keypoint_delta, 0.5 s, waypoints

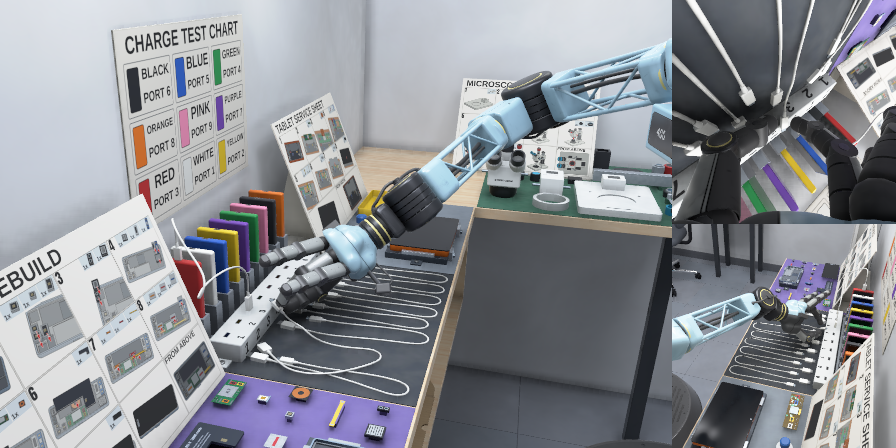R -75 529 1006, -78 55 -30, -19 -66 -73, 16, tips 0 -21 176, 30 125 157, 0 19 178, -30 125 157. Base. Camera 574, 0 36 93, 100 -1 0

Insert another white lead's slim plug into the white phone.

R497503499499494496501503506t500505500i500501500m500496500r500500500 B500500500
